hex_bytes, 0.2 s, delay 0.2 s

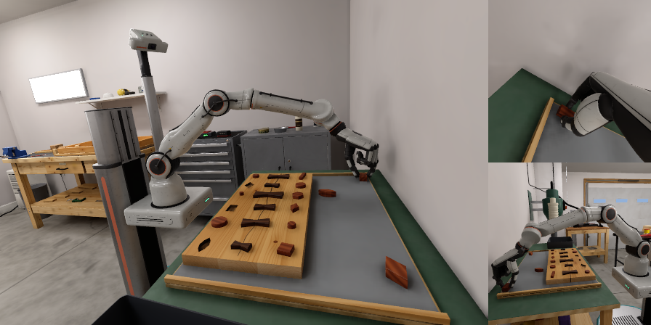R 441 329 934, 5 100 -2, 91 -5 -40, 8, tips 22 46 176, 22 89 178, 10 62 94, -14 58 83, -30 58 75. Base. Camera 369, -3 25 97, 99 10 0

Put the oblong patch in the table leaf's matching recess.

7AE7CB6DB802817801FFF80080080080080080080180D7F280380B7F4800800800800800800
